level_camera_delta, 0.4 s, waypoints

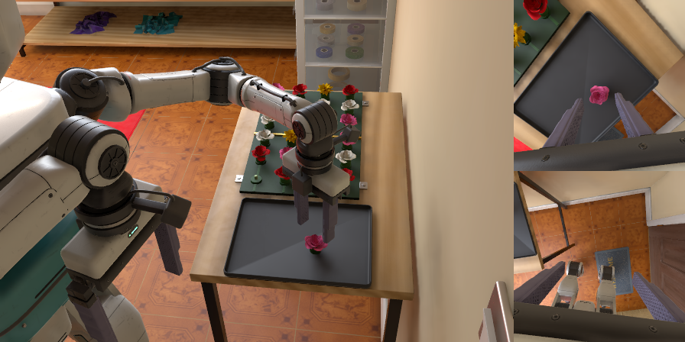R -191 588 421, 0 100 0, -44 0 -90, 128. L 58 811 750, 0 100 0, 66 0 -75, 60. Base. Camera 889, -5 66 75, 100 7 0

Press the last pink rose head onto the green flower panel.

R500500500 L500512500500500500500 B500500500
